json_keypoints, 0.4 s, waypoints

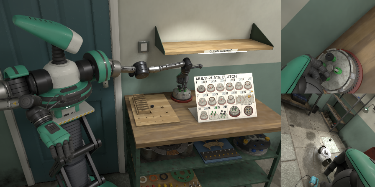R 485 -202 278, 13 2 -99, 97 21 13, 5, tips 15 32 125, 16 61 126, 7 43 74, -10 40 66, -21 39 59. L 178 840 116, 16 -13 -98, 80 -57 20, 26, tips 14 -18 124, 15 -73 125, 7 -44 74, -10 -40 66, -22 -39 60. Base. Camera 1076 -389 801, -67 59 -44, 66 75 0
{"right": {"points": [469.2, -203.9, 397.0, 473.2, -204.3, 276.5, 497.1, -199.1, 279.8], "thumb": [14.9, 32.4, 124.6], "index": [15.6, 61.1, 125.7], "middle": [6.5, 43.1, 73.6], "ring": [-10.1, 40.1, 66.1], "little": [-21.2, 39.1, 59.4]}, "left": {"points": [159.3, 855.0, 233.7, 196.3, 826.9, 120.7, 160.0, 852.7, 111.6], "thumb": [14.5, -18.0, 124.2], "index": [15.5, -73.5, 125.2], "middle": [6.6, -43.7, 74.0], "ring": [-9.7, -40.0, 65.9], "little": [-21.7, -38.9, 60.1]}, "base": [0.0, 0.0, 0.000]}

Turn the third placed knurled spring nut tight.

{"right": {"points": [469.1, -204.9, 396.8, 472.5, -205.3, 276.2, 497.7, -199.8, 279.7], "thumb": [14.8, 32.5, 124.6], "index": [16.3, 61.3, 125.8], "middle": [6.5, 43.1, 73.7], "ring": [-10.1, 40.1, 65.9], "little": [-21.0, 39.1, 59.4]}, "left": {"points": [142.8, 832.4, 243.9, 180.6, 804.5, 131.1, 144.0, 831.0, 121.7], "thumb": [14.5, -18.1, 124.2], "index": [15.5, -74.5, 125.2], "middle": [6.6, -43.6, 73.5], "ring": [-9.8, -40.4, 65.4], "little": [-21.5, -38.8, 60.1]}, "base": [0.0, -0.1, 0.000]}
